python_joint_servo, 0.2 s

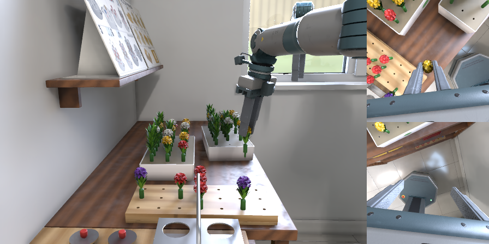R joints 107 28 -82 128 -69 93 -78, 412 -77 300, 0 0 -100, 0 -100 0, 128. L joints 110 79 -110 131 85 -78 37, 469 401 173, 20 -5 -98, -27 -96 -1, 26. Torso joints 658. Base. Camera 201 1231 401, 49 -84 -23, -86 -50 -1
right.servo_j([1.868, 0.492, -1.439, 2.239, -1.203, 1.621, -1.369])
right.gripper.move(0.128)
left.servo_j([1.925, 1.378, -1.922, 2.287, 1.488, -1.362, 0.641])
left.gripper.move(0.026)
torso.move(0.658)
base.move(0.000, 0.000, 0.000)

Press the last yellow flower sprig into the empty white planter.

left.servo_j([1.907, 1.196, -1.902, 2.243, 1.513, -1.335, 0.785])
left.gripper.move(0.023)
